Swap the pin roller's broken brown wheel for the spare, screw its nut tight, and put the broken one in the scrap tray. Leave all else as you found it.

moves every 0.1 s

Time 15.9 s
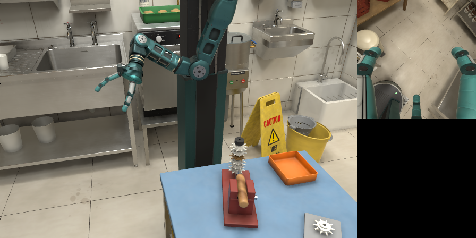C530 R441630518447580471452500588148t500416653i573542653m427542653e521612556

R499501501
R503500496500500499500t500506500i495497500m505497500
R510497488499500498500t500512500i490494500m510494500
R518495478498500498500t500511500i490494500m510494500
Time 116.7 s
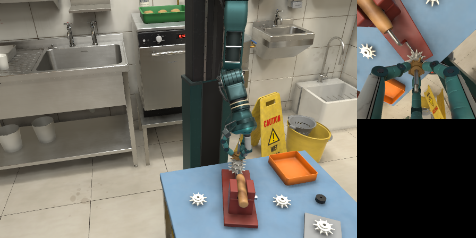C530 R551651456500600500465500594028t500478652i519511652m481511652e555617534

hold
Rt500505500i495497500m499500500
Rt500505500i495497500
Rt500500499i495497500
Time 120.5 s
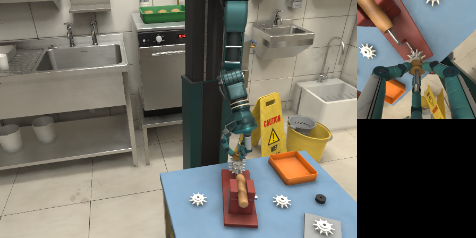C530 R551651456500600500465500594025t500480653i518511653m481511654e555617534

Rt500505500i495497500m501500499
Rt500506500i495497500
Rt500501499i498499499m504498498
Rt500504498i494497497m507496498
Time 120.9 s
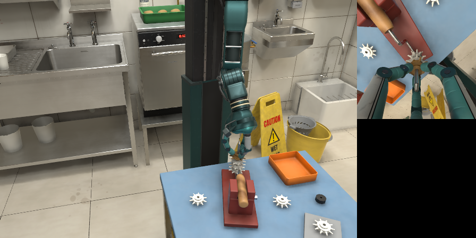C530 R551651456500600500465500594021t500483653i516509653m482510652e555617534

Rt500507496i490494494m511494496
Rm512493495
hold
hold
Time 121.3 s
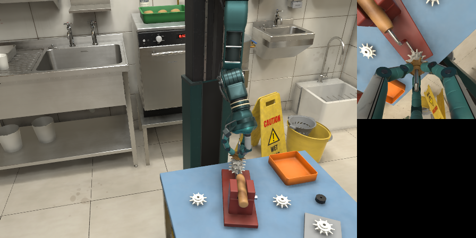C530 R551651456500600500465500594020t500483652i516509653m483510653e555617534

R500491500
R500480500
R500471500
R500468500
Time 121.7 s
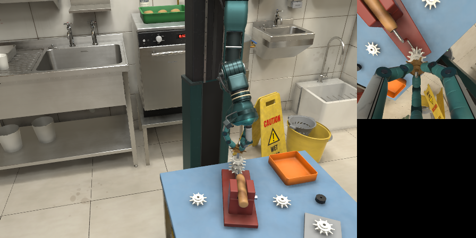C530 R551643456500600500465500594020t500483652i516509653m483510653e554616531

R500466500
R499467500
R496470500497500500500
R492476500493500501500
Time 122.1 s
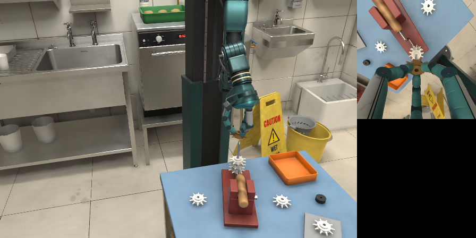C530 R550629456500600497465502594020t500483652i516509653m483510653e553615523

R486487500489500503500
R481497500485500504500
R479502500483501505500
R478504500484501505500
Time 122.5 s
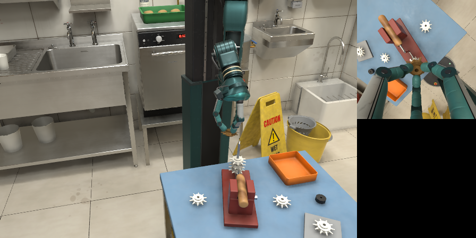C530 R541626456493596474465522591020t500483652i516509653m483510653e554617533

R474510500486500504500
R471518498490500503500
R469529497497501501500
R469537497505501499500
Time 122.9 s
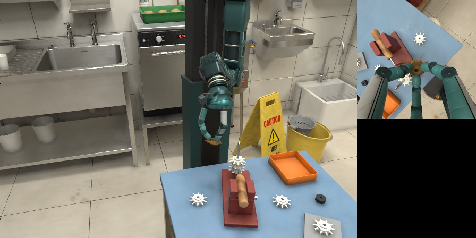C530 R528636455490593465465530589020t500483652i516509653m483510653e557617542

R472540496511500497500
R475541495515500496500
R477541496517500496500
R479540497517500496500
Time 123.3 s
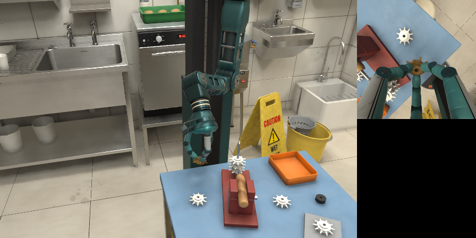C530 R517654454497599487466511593020t500483652i516509653m483510653e550616532

R483538498514500497500
R488536498510500498500
R493533499505501499500
R498530500
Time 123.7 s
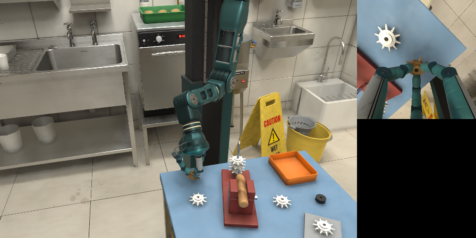C530 R513668453500600500466500594020t500483652i516509653m483510653e545615524

R500523501500500500500
R501515501
R500507500
hold
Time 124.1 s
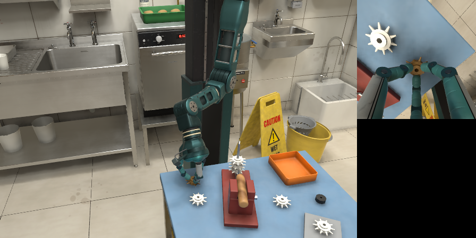C530 R513675454500600500466500594020t500483652i516509653m483510653e545615524

hold
Rt500506497i491495495m510494495
Rt500501498i496497497m505497497
Rt500496500i501501499m500500499
Rt500495501i503502500m498501500
Rt500495501m497502500
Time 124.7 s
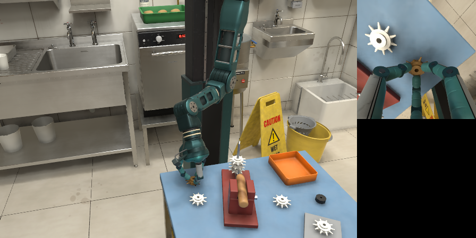C530 R513675454500600500466500594024t500479652i518510652m483510652e545615524

Ri503502501
R500495500t500499500
R500484500
R503474498499500500500
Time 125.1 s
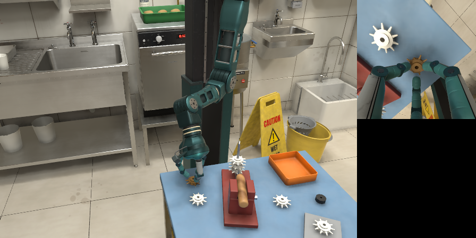C530 R513672453500600500466500594029t500477652i520511653m480511652e545615524

R508468496496500501500i499500500m501500500
R515464492491499502500
R523462488486498502500
R529462485484498502500
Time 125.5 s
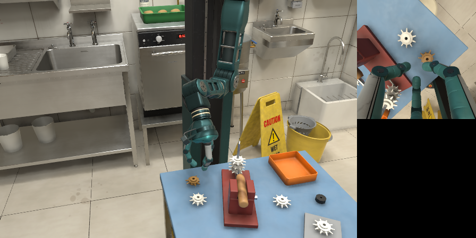C530 R521655449497599484465514592028t500477653i519511653m481511652e549616528

R531461484483498503500
R531462483482498503500
R532464482483497502500
R535468481485497501500
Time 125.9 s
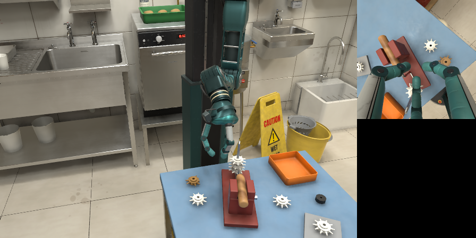C530 R534639440494591460460535585028t500477653i519511653m481511652e554617535

R537473479486497500500
R540478476488497499500
R542484475491496497500
R544490474494495496500
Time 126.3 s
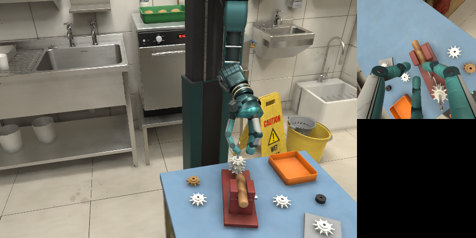C530 R552630430498584446457548576028t500477652i519511653m481511652e555617535

R544496473497495496500
R544500473499496496500
R544502473502496497500
R544504473506496498500
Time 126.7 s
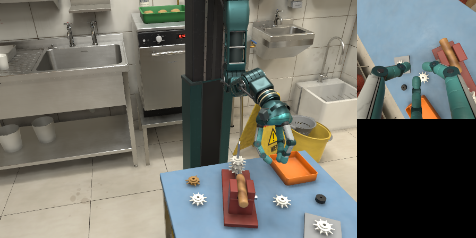C530 R572630417505585447455549574028t500477653i519511653m481511652e556615524

R544506473510496499500
R542507474514496500500
R536509477517497502500
R531509480517497503500
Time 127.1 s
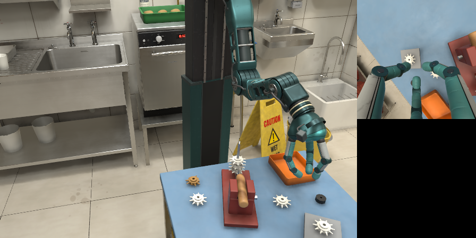C530 R587633408506593464451534580028t500477653i519511653m481511652e563609504

R529509481517498503500
R528508482517498503500
R526508484516498503500
R522507486514498503500
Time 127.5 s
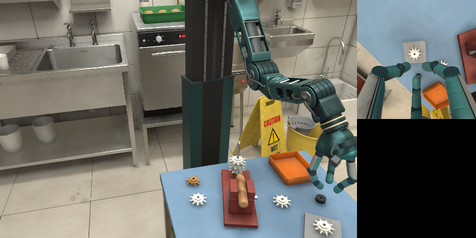C530 R599637401502599489447510584028t500477653i519511653m481511652e571595484

R516506490510499502500
R509503494506499501500
hold
R500500500500500500500
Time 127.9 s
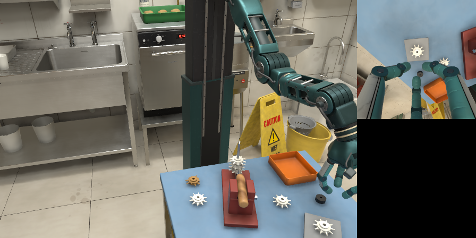C530 R604639398500600500446500584028t500477653i519511653m481511652e575585476

R500500501
hold
R500503500
R500509500e500509501
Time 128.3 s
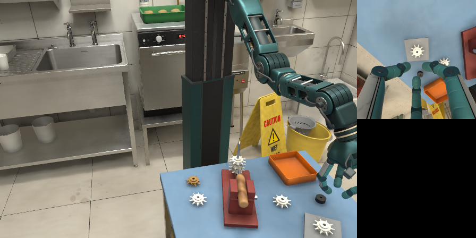C530 R604640398500600500446500584028t500477652i519511653m481511652e575585476

R500516500e500518500
R500523500e500523500
R500526500e500523500
R500527500e500522501
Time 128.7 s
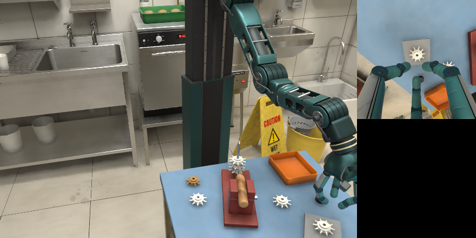C530 R604650398500600500446500584028t500477653i519511653m481511652e575594476

R500522500e500521500
R500520500e500521500
R500517500e500521500
R500511500e500518500
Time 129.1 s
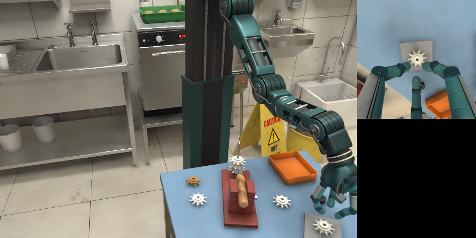C530 R604658398500600500446500584028t500477653i519511653m481511652e575603476

hold
hold
hold
hold
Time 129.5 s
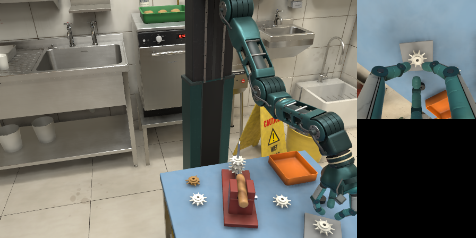C530 R604659398500600500446500584028t500477653i519511653m481511652e575605476

hold
hold
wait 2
R499511502
R499522503
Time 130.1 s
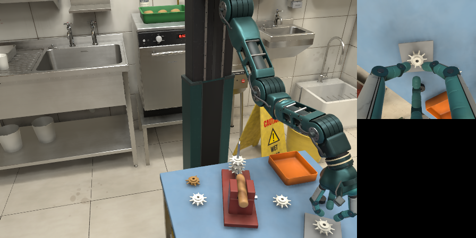C530 R604661398500600500446500584028t500477653i519511653m481511652e575605476

R499527502
R499526501
R499520500
R500513500
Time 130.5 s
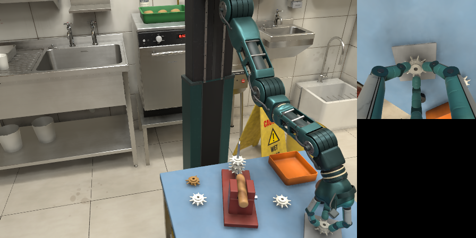C530 R603672399500600500446500584028t500477653i519511653m481511652e575606476

R500506500
hold
hold
hold
Rt500503500i497499500m502499500
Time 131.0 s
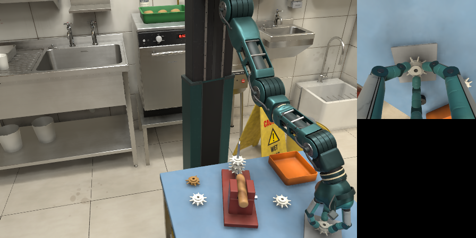C530 R603673399500600500446500584028t500478653i519511653m481511652e575606476

Rt500505500i496497500m504498500
Rt500505500i495497500
Rt500505500i495497500m505497500
Rt500500499i495497500m501500500
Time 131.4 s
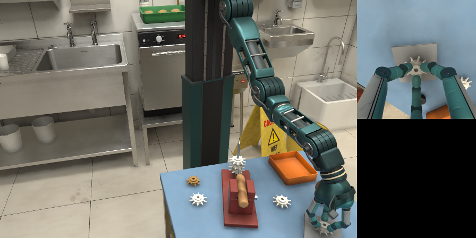C530 R603673399500600500446500584021t500482653i516509653m483510653e575606476

R500502500t500503499i497498499m503498499
Rt500506497i493496496m507496496
Rt500509496i489494493m511493494
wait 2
Ri489494494
